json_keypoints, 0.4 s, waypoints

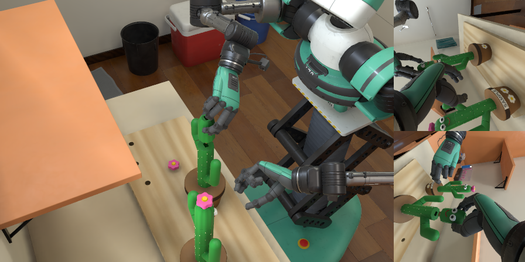R 519 108 341, 63 -11 -77, 17 99 0, 35, tips 16 24 124, 21 75 126, 3 73 126, -9 40 66, -21 39 60. L 493 268 218, 83 -5 -55, 8 100 2, 38, tips 15 -20 125, 24 -73 125, 6 -73 125, -10 -40 66, -21 -39 59. Base. Camera 883 805 1152, -30 -61 -73, -90 43 0
{"right": {"points": [443.8, 120.7, 433.8, 514.7, 80.9, 341.4, 524.1, 135.0, 341.6], "thumb": [16.4, 24.0, 124.5], "index": [20.6, 74.9, 125.6], "middle": [3.0, 73.0, 126.1], "ring": [-9.5, 40.1, 66.1], "little": [-20.9, 38.9, 59.6]}, "left": {"points": [392.6, 274.0, 284.1, 494.9, 296.4, 218.7, 490.5, 238.8, 217.6], "thumb": [14.7, -20.1, 124.6], "index": [23.6, -72.8, 125.3], "middle": [5.8, -73.0, 125.4], "ring": [-9.8, -39.8, 66.1], "little": [-21.0, -39.2, 59.3]}, "base": [0.0, 0.0, 0.000]}

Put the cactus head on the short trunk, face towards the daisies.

{"right": {"points": [441.2, 118.2, 425.3, 514.7, 86.6, 333.6, 521.6, 126.5, 334.3], "thumb": [17.8, 39.8, 120.7], "index": [20.5, 62.1, 123.2], "middle": [3.1, 70.2, 125.4], "ring": [-9.8, 40.2, 66.1], "little": [-21.4, 38.9, 59.5]}, "left": {"points": [392.4, 273.7, 284.6, 494.7, 296.2, 219.2, 490.3, 238.3, 218.1], "thumb": [14.7, -19.2, 124.6], "index": [23.7, -72.7, 125.3], "ring": [-9.8, -40.2, 65.9], "little": [-20.7, -39.0, 59.4]}, "base": [0.1, -0.5, 0.001]}
